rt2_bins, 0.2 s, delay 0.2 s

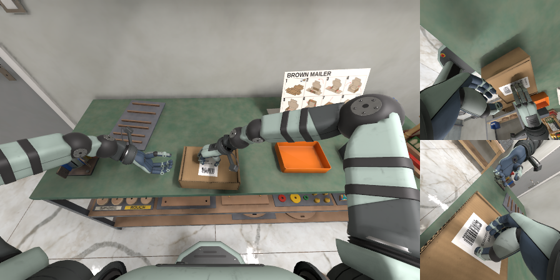R 460 4 886, -1 1 -100, 22 97 1, 39, tips 13 13 104, 17 65 105, 3 64 105, -10 66 102. L 433 149 961, 21 -97 -7, 28 -1 96, 20, tips 13 -23 104, 18 -55 105, 4 -56 105, -11 -55 102. Base. Head 0 52. Camera 128 1 1467, 61 0 -79, 0 -100 0

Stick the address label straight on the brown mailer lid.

0 119 127 134 126 130 127 127 128 128 128 128 128 128 128 128 128 128 128 128 128 128 128 128 128 128 193 128 128 128 128 128 128 128 128 128 128 128 128 128 128 128 128 128
